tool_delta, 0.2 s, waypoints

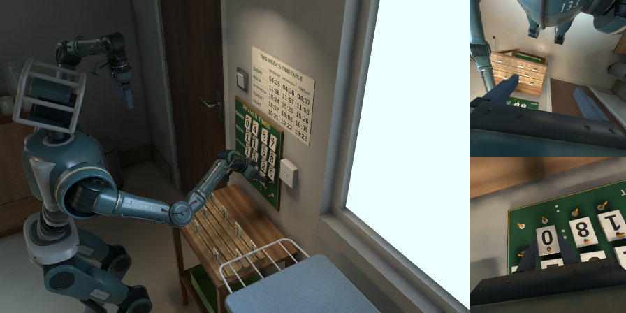R 88 1037 1414, 63 70 34, -48 0 88, 39. L -415 665 1398, 0 100 0, -50 0 86, 110. Camera 1930, -1 55 83, 100 2 0

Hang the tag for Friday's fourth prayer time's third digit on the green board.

R495500507500500500491
